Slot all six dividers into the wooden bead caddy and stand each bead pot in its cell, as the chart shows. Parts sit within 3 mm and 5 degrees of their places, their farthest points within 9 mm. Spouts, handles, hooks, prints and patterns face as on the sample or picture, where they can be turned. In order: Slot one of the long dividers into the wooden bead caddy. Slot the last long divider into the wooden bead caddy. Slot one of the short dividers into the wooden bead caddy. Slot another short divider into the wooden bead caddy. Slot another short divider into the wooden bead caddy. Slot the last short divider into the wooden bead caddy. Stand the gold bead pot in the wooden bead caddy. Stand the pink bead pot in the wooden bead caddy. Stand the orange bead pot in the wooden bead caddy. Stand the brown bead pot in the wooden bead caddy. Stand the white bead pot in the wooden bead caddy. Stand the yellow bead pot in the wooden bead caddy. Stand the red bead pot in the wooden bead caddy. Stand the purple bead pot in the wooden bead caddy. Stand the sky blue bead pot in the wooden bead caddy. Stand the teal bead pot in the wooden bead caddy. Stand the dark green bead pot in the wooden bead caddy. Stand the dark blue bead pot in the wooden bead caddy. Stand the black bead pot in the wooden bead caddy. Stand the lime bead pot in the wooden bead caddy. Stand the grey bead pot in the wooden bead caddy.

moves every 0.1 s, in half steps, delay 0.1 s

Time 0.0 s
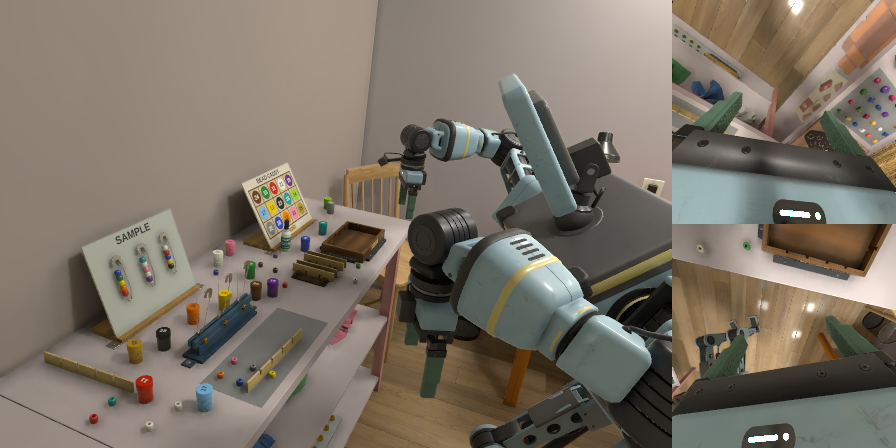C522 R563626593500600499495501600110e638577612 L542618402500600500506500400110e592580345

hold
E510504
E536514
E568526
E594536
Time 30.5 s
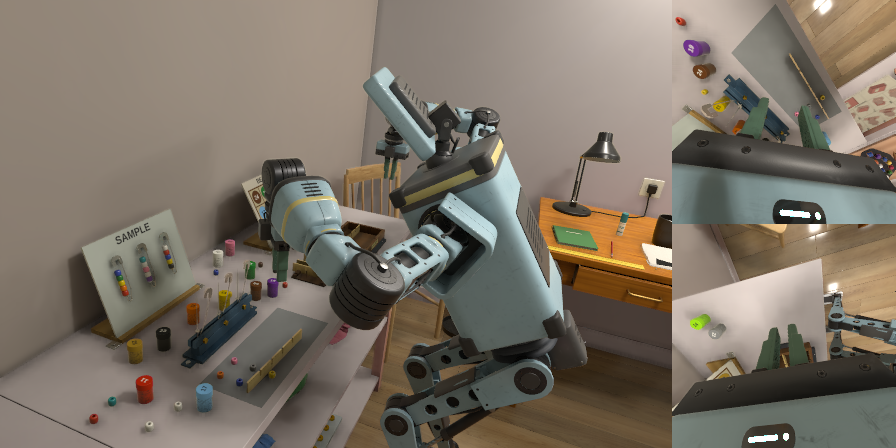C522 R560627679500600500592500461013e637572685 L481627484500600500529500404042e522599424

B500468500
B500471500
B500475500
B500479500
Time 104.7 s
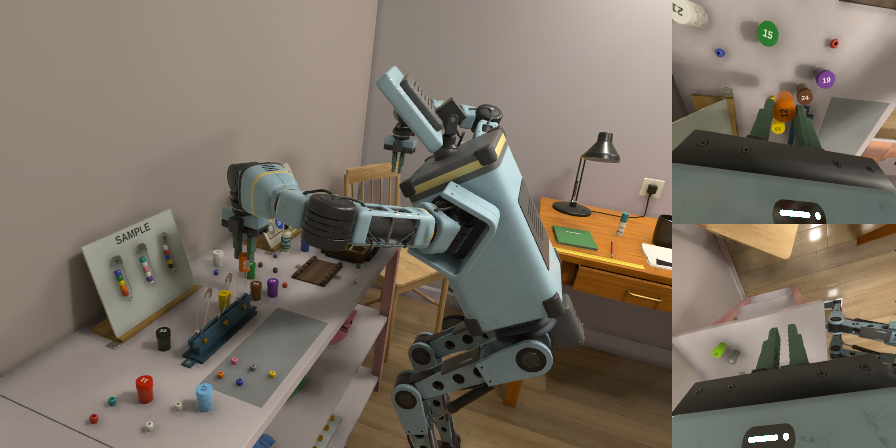C522 R568627700500600500592500461013e645573706 L455644534500600500588500452028e505590473

L571502605500508498500
L575502603502508498500
L578502598502508500500e479482556
L582502595500508500500
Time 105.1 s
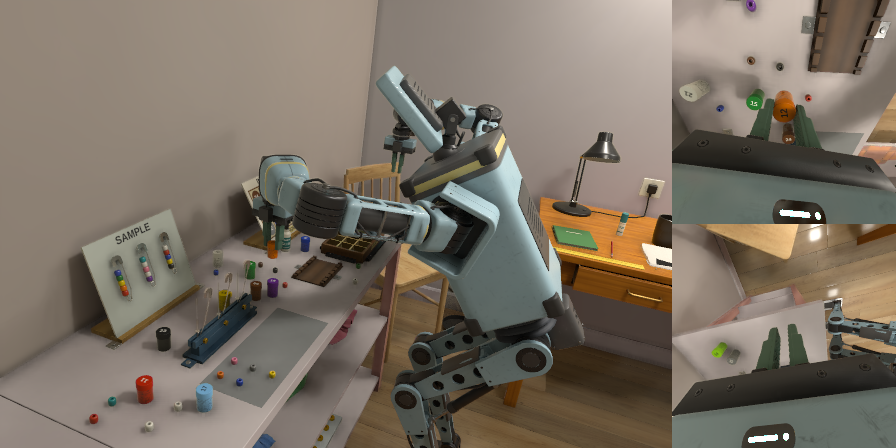C522 R568627700500600500592500461013e645573706 L471644556500600500585500447028e500589483

L585500593500508500500
L589502588502508498500
L592502585502508498500e489480573
L596502583500508500500
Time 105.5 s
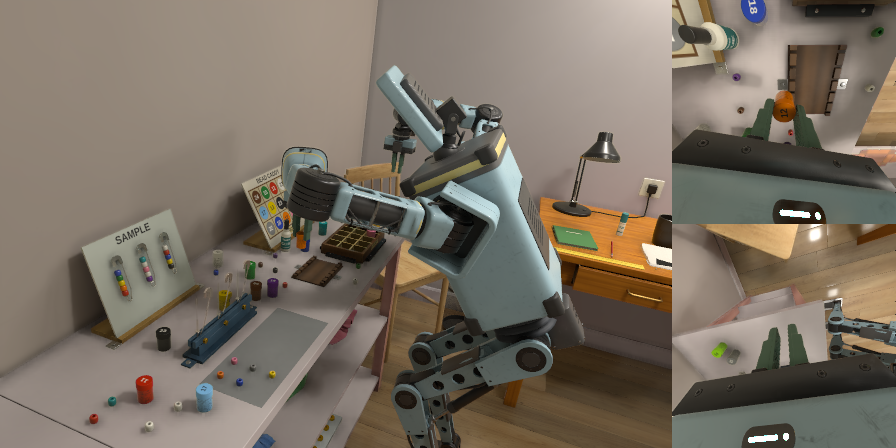C522 R568627700500600500592500461013e645572706 L490645576500600500581500442028e496585497

L595500581500508500500
L595500581502508500500
L597502578502506500500
L597502578500506500500e512486601
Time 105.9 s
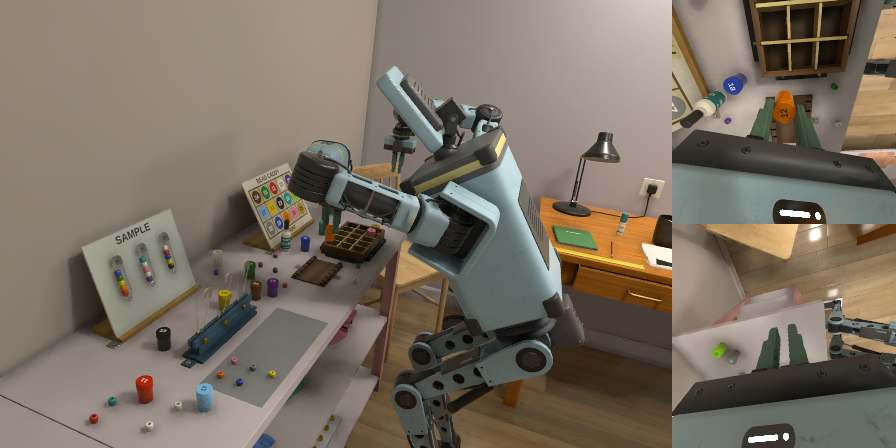C522 R568627700500600500592500461013e645572706 L510645593500600500578500437028e495582516

L593504579500506500500e521484606
L588506576
L578508563502504498500
L562512552
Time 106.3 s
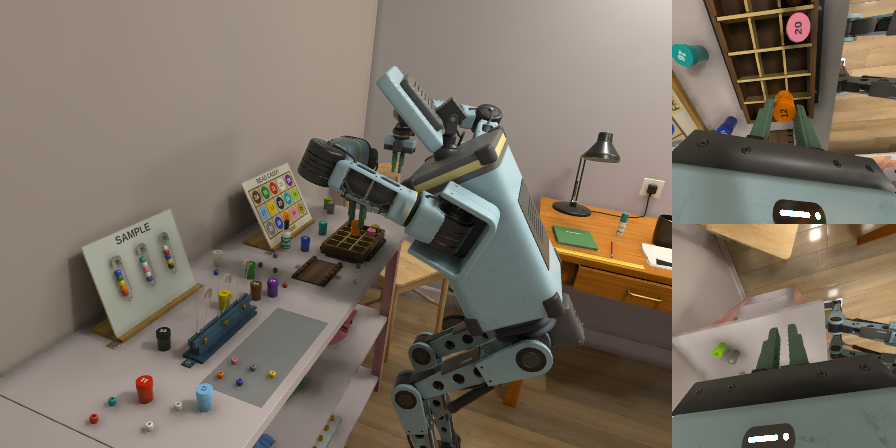C522 R568627700500600500592500461013e645572706 L530646610499600500576500435028e498579538

L541514535
L524514520
L510510508
hold
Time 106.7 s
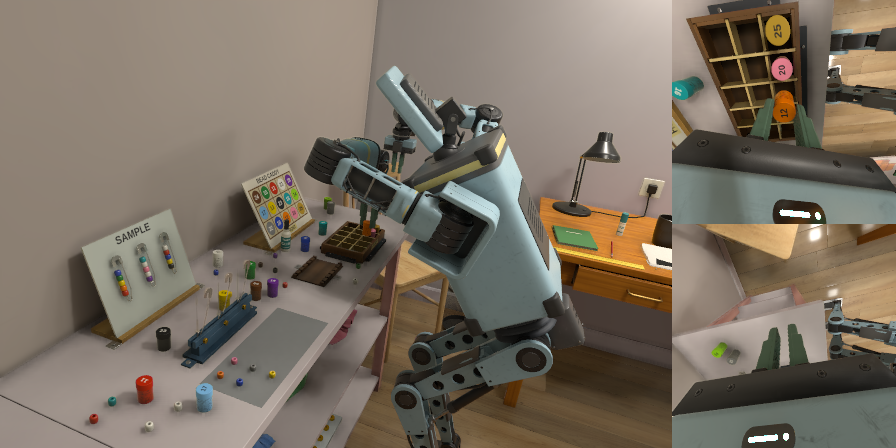C522 R568627700500600500592500461013e645572706 L538649616500600500575500434028e502581549

L500500500
hold
L500502500
L500512500
L500522498500502500500
L500532498
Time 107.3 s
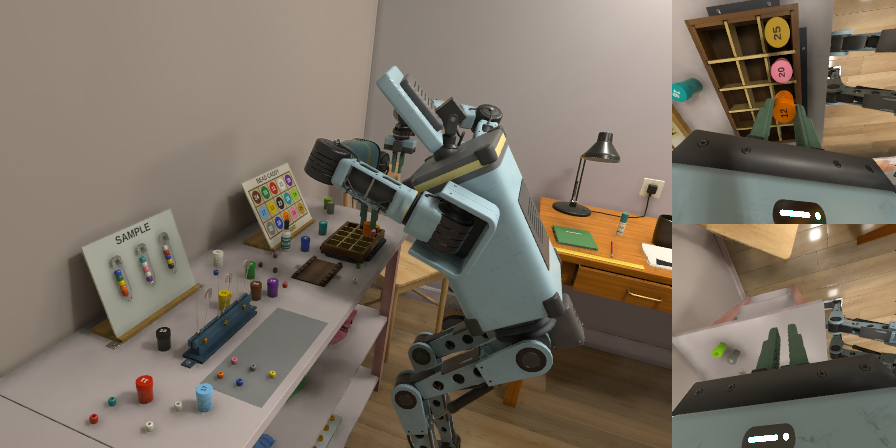C522 R568627700500600500592500461013e645572706 L538650617500600500575500434028e502581550

L500538500
L500534500
L500524500
L502516500
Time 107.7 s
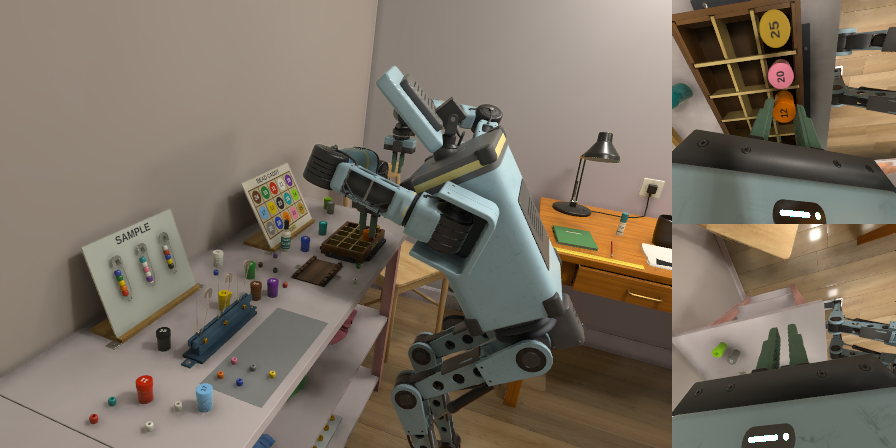C522 R568627700500600500592500461013e645573706 L538657616500600500574500433028e501585551

L502510500500500500514e500498500
hold
hold
hold
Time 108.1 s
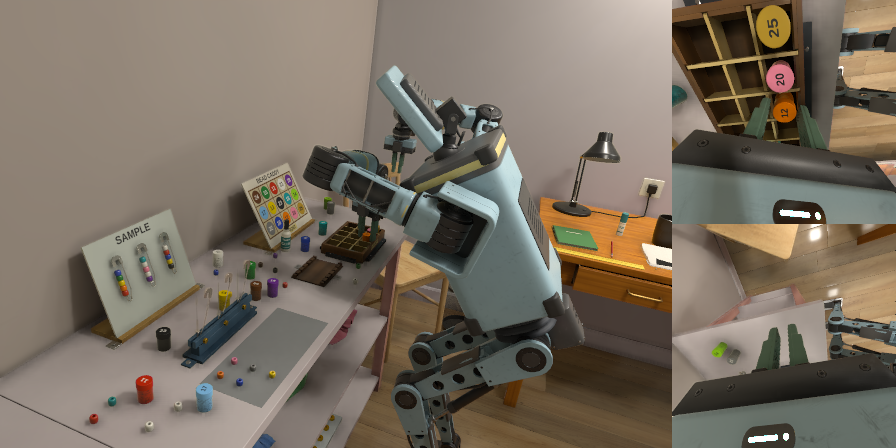C522 R568627700500600500592500461013e645572706 L538660616500600501574500433042e501586551

hold
hold
L498480500
L493460497
L475448474500496500500
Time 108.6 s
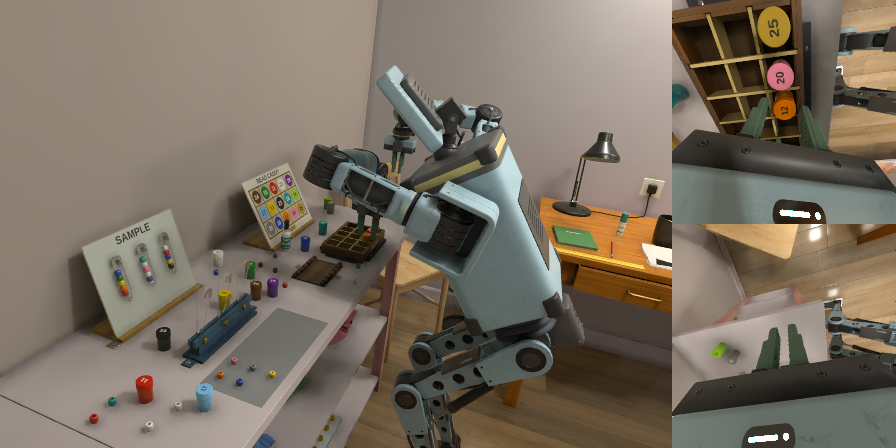C522 R568627700500600500592500461013e645572706 L538657616500600500574500433042e501585551

L454450445500492500500
L434462422500490500500
L423480408500490500500e476488384
L418492401500488500500e482494375
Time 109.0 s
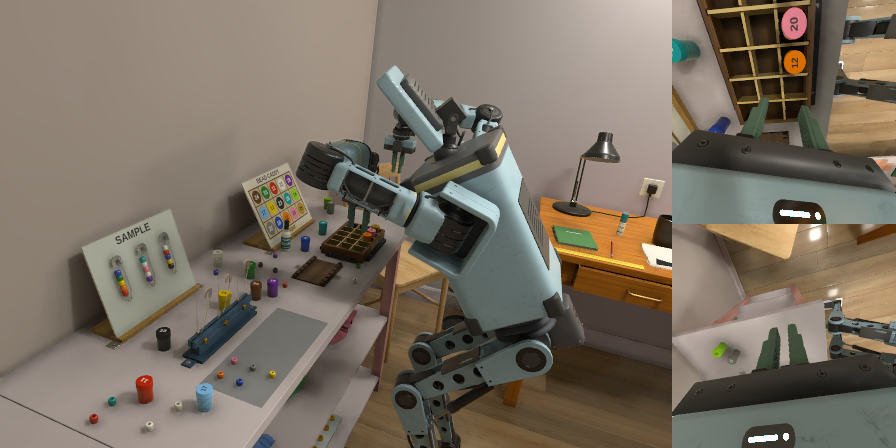C522 R568627700500600500592500461013e645572706 L527648604500600501578500438042e498580537

L418498401500486500500
L416502401498486500500
L416504401498486500500
L416504401498486500500e514514386
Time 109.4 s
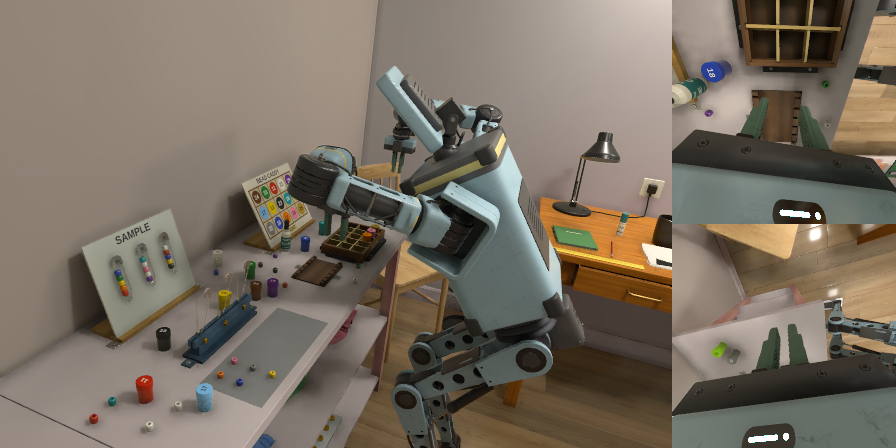C522 R568627700500600500592500461013e645573706 L511647585500600501583501445042e495581510

L416502401498486500500
L416502401498484500500
L416504401500484500500
L416504401500486502500e533518421
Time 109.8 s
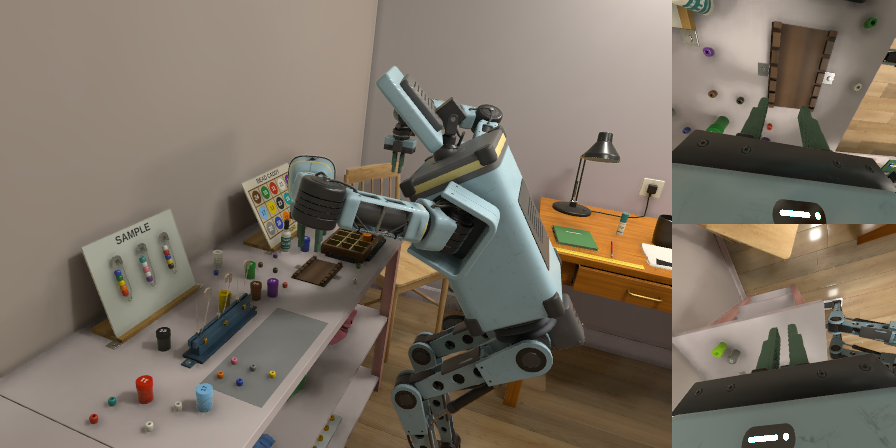C522 R568627700500600500592500461013e645573706 L491648561500600501590500455042e499586487

L416502401498488502500
L418504403498488500500
L421508406498490500500
L431510419498492500500
